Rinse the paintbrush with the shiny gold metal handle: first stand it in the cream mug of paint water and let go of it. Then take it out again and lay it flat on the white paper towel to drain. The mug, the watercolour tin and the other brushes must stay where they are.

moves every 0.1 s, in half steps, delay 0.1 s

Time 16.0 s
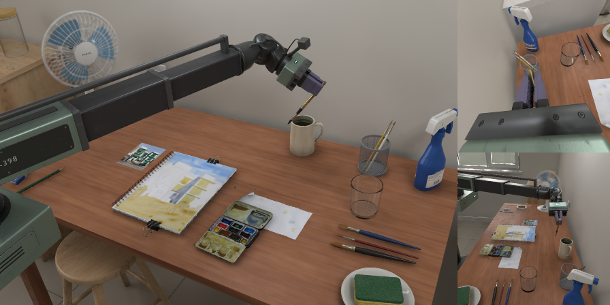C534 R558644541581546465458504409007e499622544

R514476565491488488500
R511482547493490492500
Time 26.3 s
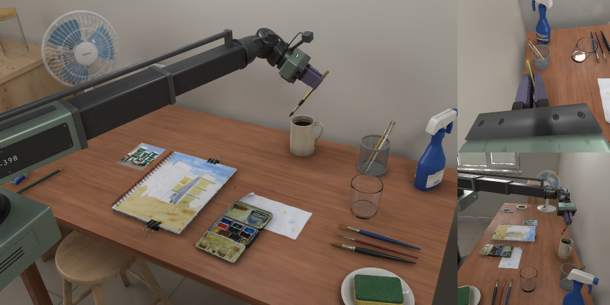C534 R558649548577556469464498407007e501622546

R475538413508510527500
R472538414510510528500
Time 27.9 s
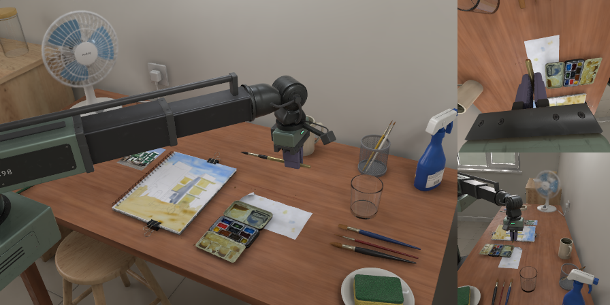C534 R532671483506600496450499414007e506622476

R499500497
hold
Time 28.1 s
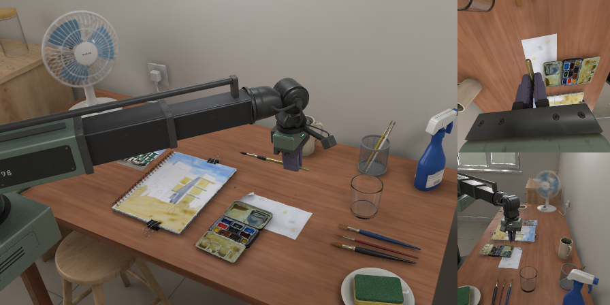C534 R531671482504600498450500414007e506622474

hold
R500500500
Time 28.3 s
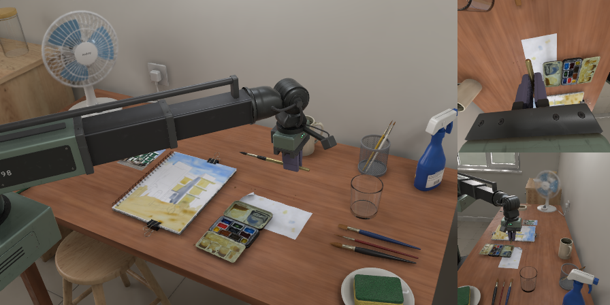C534 R531671482503600498450500414007e506622474

R500506500e500506500
R500518500e500518500
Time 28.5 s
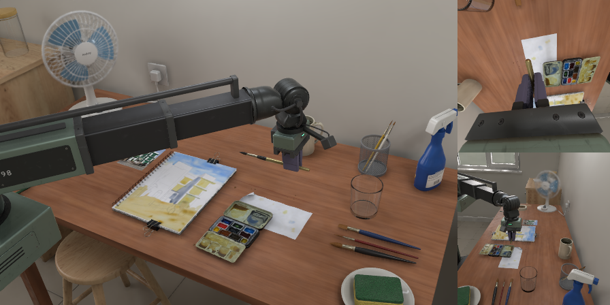C534 R531671482503600498450500414007e506622474

R500530500e500530500
R500542500e500538500
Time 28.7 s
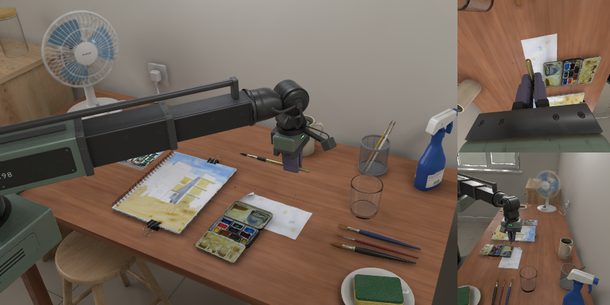C534 R531673482503600498450500414007e506624474

R500552500e500542500
R500556500e500544500
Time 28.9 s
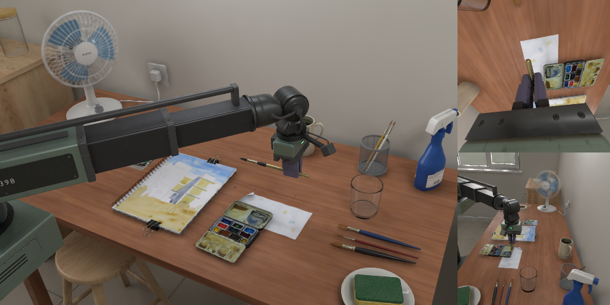C534 R531678482503600498450500414007e506631474

R500556500e500542500
R500556500e500542500
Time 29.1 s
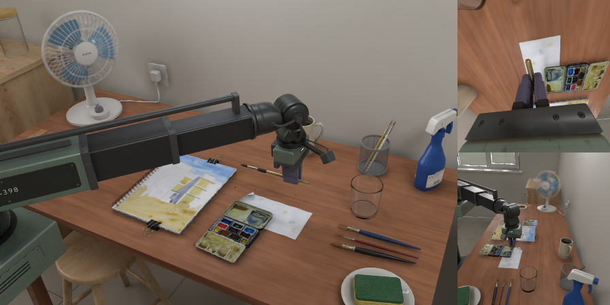C534 R531683482503600498450500414007e506636474

R500556500e500542500
R500556500e500542500
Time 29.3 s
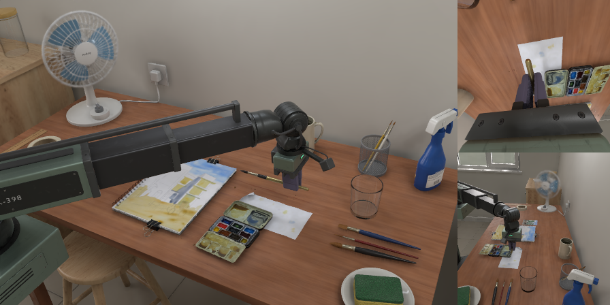C534 R531687482503600498450500414007e506638474

R500554500e500542500
R500554500e500542500
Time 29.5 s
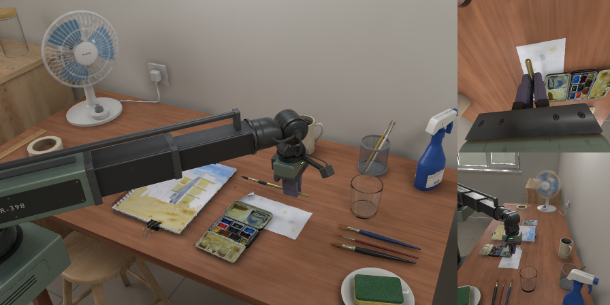C534 R531692482503600498450500414007e506643474

R500556500e500542500
R500554500e500542500
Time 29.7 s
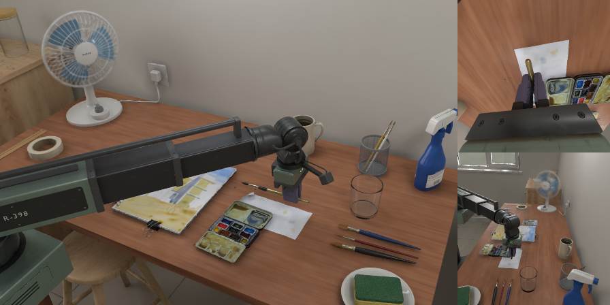C534 R531697482503600498450500414007e506648474

R500556500e500542500
R500550500e500542500
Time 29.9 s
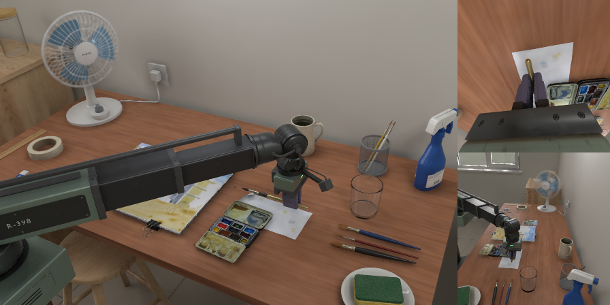C534 R531703482503600498450500414007e506656474

R500540500e500540500
R500524500e500524500
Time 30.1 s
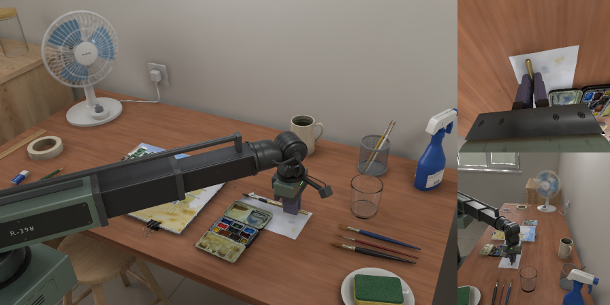C534 R531707482503600498450500414007e506658474

hold
hold
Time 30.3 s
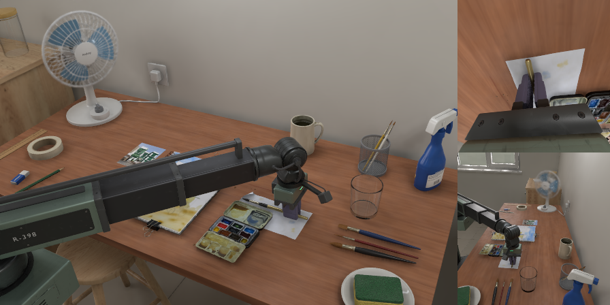C534 R531710482504600498450500414007e506661474

hold
R500500500
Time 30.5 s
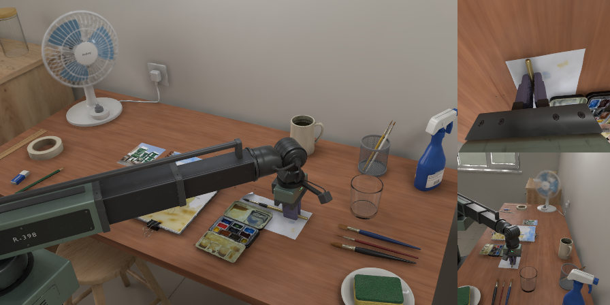C534 R531710482503600498450500414007e506661474

hold
R500500500500500500528
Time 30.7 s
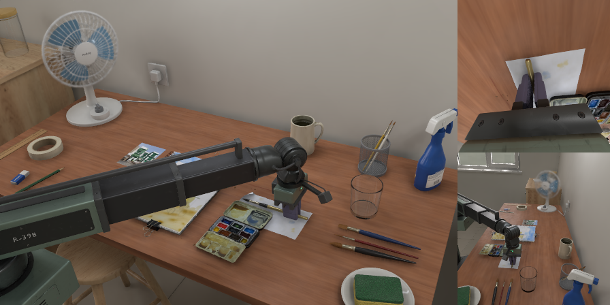C534 R531710482503600498450500414007e506661474

hold
hold
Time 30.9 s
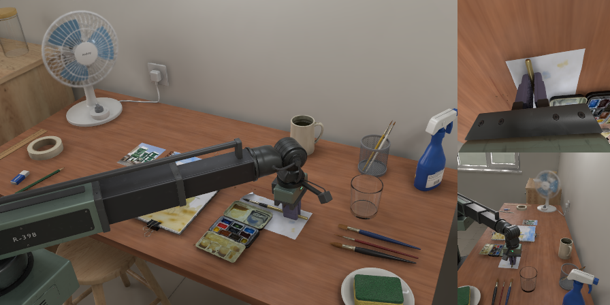C534 R531710482504600498450500414007e506661474

hold
hold
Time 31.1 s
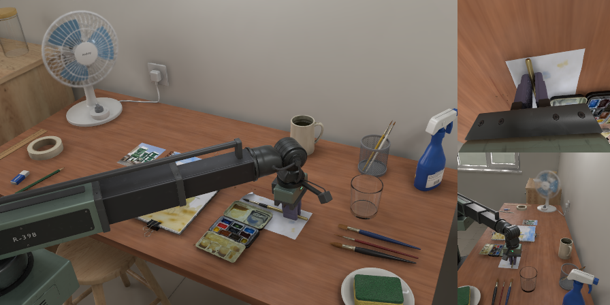C534 R531710482504600498450500414017e506661474

hold
hold
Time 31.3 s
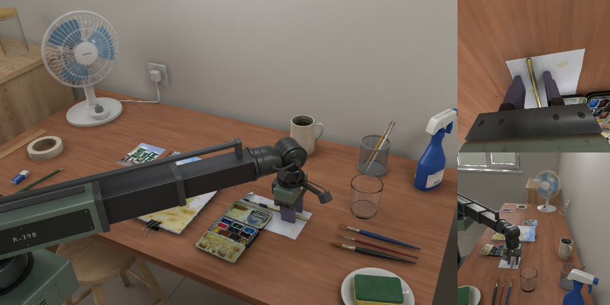C534 R531710482503600498450500414035e506661474

hold
R500498500
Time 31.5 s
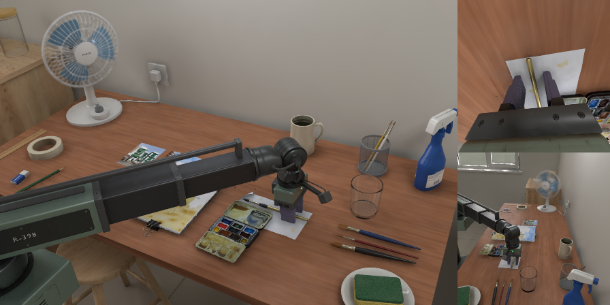C534 R531710482503600498450500414035e506661474

R500490500e500490500
R500476500e500476500
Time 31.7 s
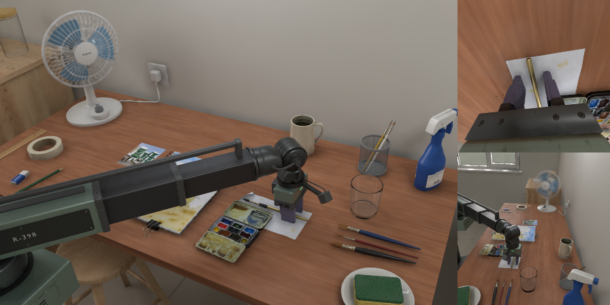C534 R531710482503600498450500414035e506661474

R500460500e500464500
R500448500e499458502
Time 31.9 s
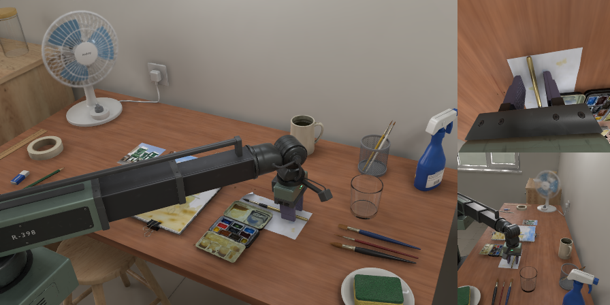C534 R531708482503600498450500414035e506659474

R500444500e499456502
R500444500e499458502
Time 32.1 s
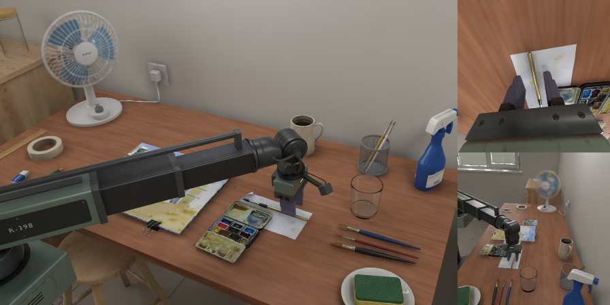C534 R531702481504600498450500414035e506654474

R500444500e500458500
R500444500e500458500
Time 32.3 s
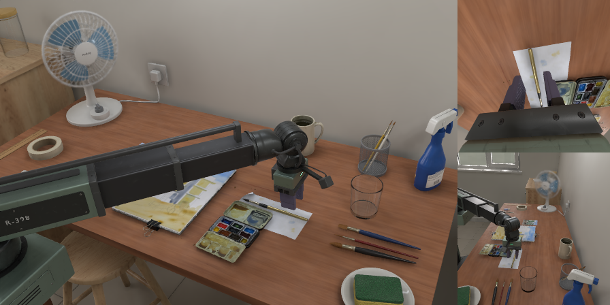C534 R531697482504600498450500414035e506649474

R500444500e500458500
R500444500e500458500
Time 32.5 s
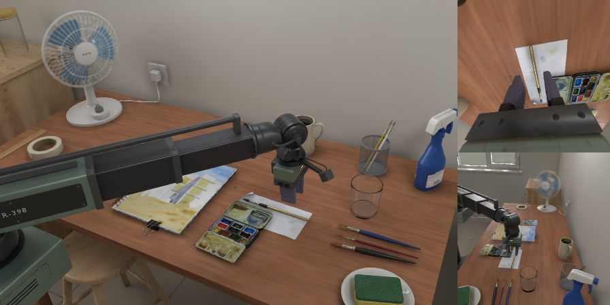C534 R531691482504600498450500414035e506641474

R500444500e500458500
R500450500e500458500
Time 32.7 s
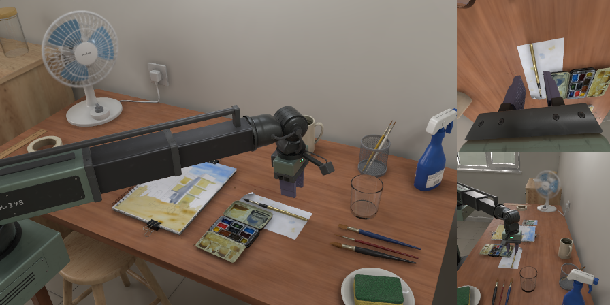C534 R531686482504600498450500414035e506636474

R500462500e500462500
hold
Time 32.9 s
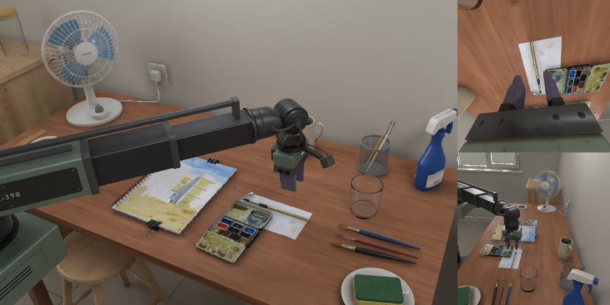C534 R531682482504600498450500414035e506634474

hold
hold
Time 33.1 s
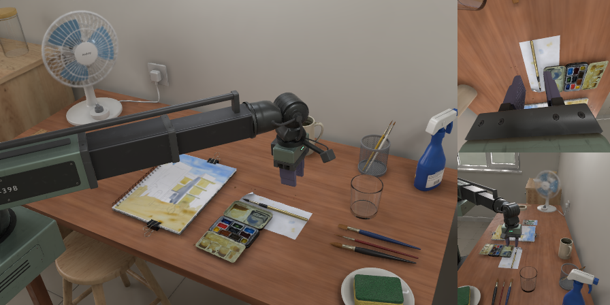C534 R531680481504600498450500414035e506631474

hold
hold
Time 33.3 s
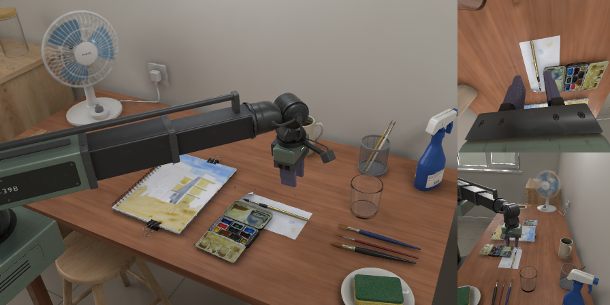C534 R531680482503600498450500414035e506631474

hold
hold
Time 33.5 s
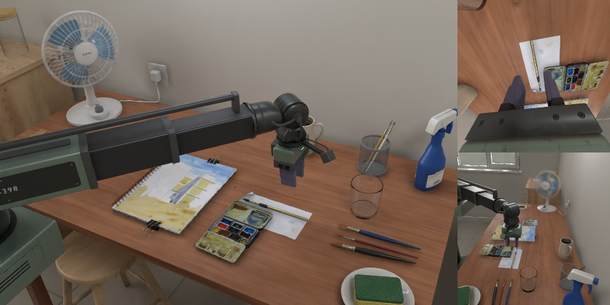C534 R531680482503600498450500414035e506631474

hold
hold
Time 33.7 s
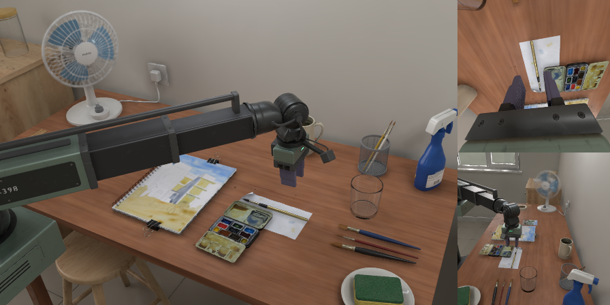C534 R531680482503600498450500414035e506631474

hold
hold
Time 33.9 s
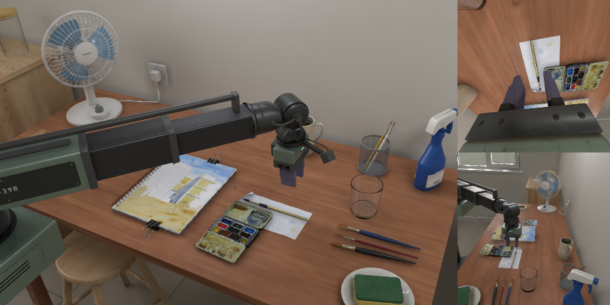C534 R531680482503600498450500414035e506631474

hold
hold
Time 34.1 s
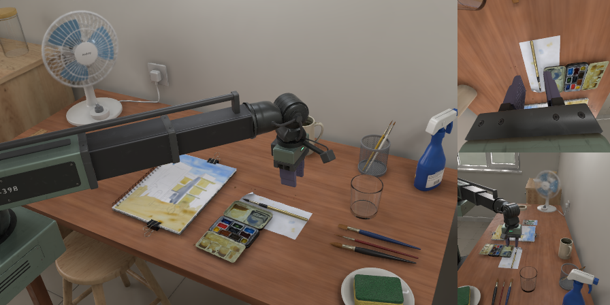C534 R531680482503600498450500414035e506631474

hold
hold
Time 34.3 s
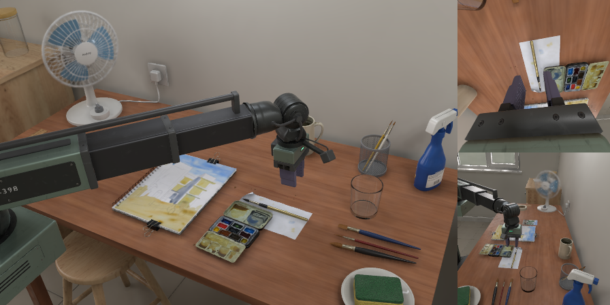C534 R531680482503600498450500414035e506631474

hold
hold
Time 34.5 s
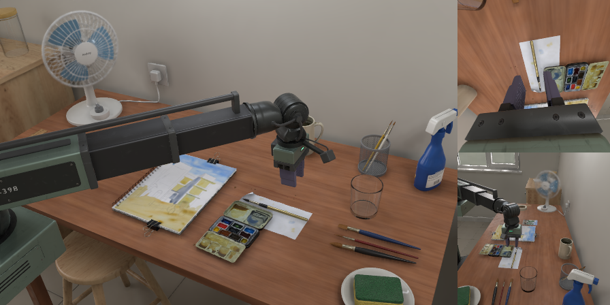C534 R531680482503600498450500414035e506631474

hold
hold
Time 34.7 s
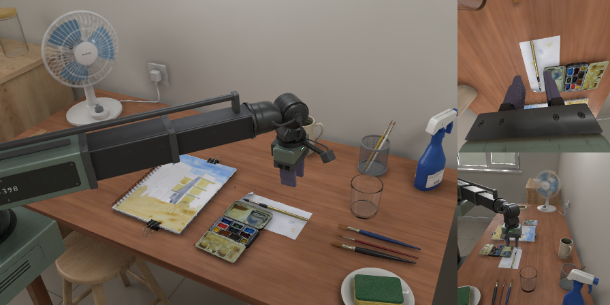C534 R531680482503600498450500414035e506631474

done
